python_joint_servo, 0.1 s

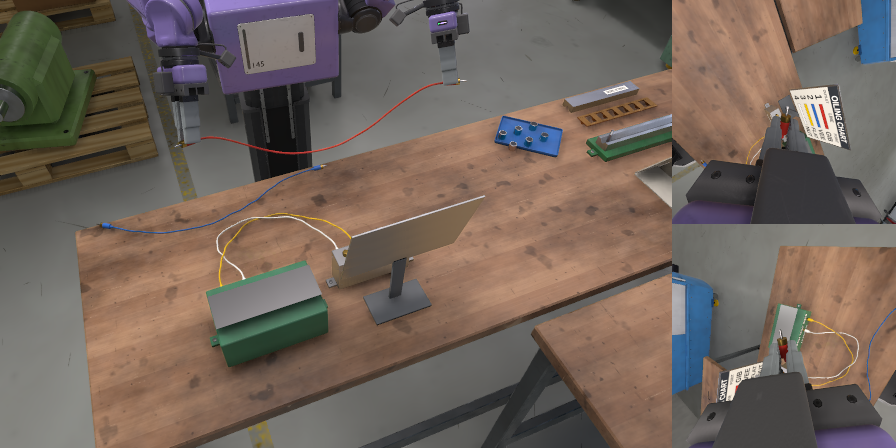R joints 159 23 30 81 -28 -76 111, 612 -245 438, 53 -10 -84, -76 -50 -42, 12. L joints 163 32 33 86 -29 -83 115, 577 278 445, 49 7 -87, 79 -45 41, 12. Torso joints 782. Base. Camera 1410 -174 1069, -63 16 -76, 25 97 -1
right.servo_j([2.780, 0.397, 0.531, 1.418, -0.493, -1.323, 1.937])
right.gripper.move(0.012)
left.servo_j([2.845, 0.564, 0.573, 1.498, -0.498, -1.455, 2.014])
left.gripper.move(0.012)
torso.move(0.782)
base.move(0.000, 0.000, 0.000)

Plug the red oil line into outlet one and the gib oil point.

right.servo_j([2.763, 0.487, 0.553, 1.627, -0.599, -1.224, 1.813])
right.gripper.move(0.000)
left.servo_j([2.797, 0.700, 0.666, 1.734, -0.619, -1.443, 2.013])
left.gripper.move(0.000)
